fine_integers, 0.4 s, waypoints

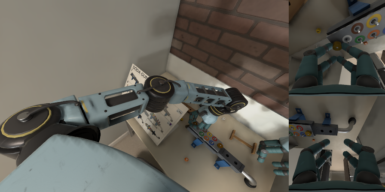R 377 -343 1052, -33 10 -94, -27 -96 0, 33, tips 19 -24 131, 19 25 131, -19 24 131, -19 -24 131. L 433 -84 971, -22 26 -94, -76 -64 0, 17, tips 18 17 130, 19 -16 131, -19 -6 128, -19 6 127. Base. Camera 117 33 1497, 52 31 -80, 50 -86 0
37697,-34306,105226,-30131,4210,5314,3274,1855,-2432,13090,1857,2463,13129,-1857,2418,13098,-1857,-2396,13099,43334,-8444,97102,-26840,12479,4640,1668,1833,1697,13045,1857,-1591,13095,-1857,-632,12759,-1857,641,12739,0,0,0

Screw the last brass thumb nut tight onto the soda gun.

37750,-34240,105231,-30138,4215,5319,3273,1851,-2426,13094,1857,2452,13135,-1857,2403,13109,-1857,-2422,13101,44918,-8089,97135,-16858,22901,2863,188,1844,757,12749,1857,-251,12578,-1857,-149,12576,-1857,167,12559,-1,-4,4
